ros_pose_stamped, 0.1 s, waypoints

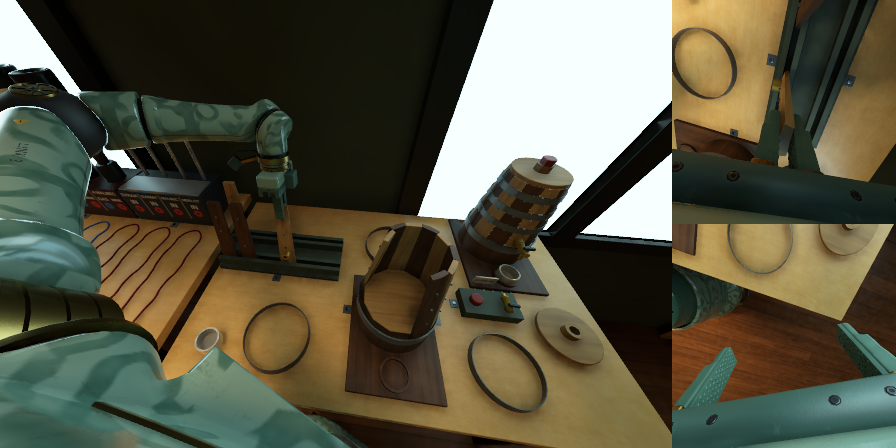R 374 -357 289, 1 0 -100, 81 -59 1, 110. L 449 367 208, -15 -6 -99, 92 37 -17, 10. Base. Head 29 45. Camera 146 40 593, 62 34 -71, 49 -87 0
right_pose: {position: {x: 0.3735, y: -0.3573, z: 0.2892}, orientation: {x: 0.891, y: 0.453, z: 0.004, w: 0.003}}
right_gripper: {position: 0.1100}
left_pose: {position: {x: 0.4492, y: 0.3673, z: 0.2080}, orientation: {x: -0.559, y: -0.825, z: 0.068, w: 0.048}}
left_gripper: {position: 0.0102}
base: {forward: 0.0000, left: 0.0000, turn_left: 0.000}
head: {pan: 0.507, tilt: 0.788}

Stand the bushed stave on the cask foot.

right_pose: {position: {x: 0.3740, y: -0.3579, z: 0.2898}, orientation: {x: 0.892, y: 0.451, z: 0.002, w: 0.005}}
left_pose: {position: {x: 0.4483, y: 0.3599, z: 0.2258}, orientation: {x: -0.558, y: -0.825, z: 0.068, w: 0.047}}
left_gripper: {position: 0.0000}
base: {forward: -0.0005, left: -0.0003, turn_left: 0.000}
